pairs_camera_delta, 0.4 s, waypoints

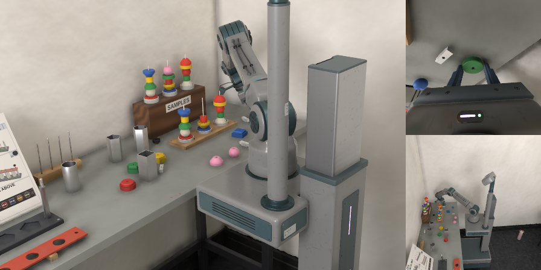R 221 -92 2188, 47 83 30, 13 -39 91, 49. Base. Camera 789, -5 -92 -39

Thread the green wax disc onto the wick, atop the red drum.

position x=-1 y=-10 z=-4 grip=-10 | base forward=+0 left=+0 turn_left=+0.0
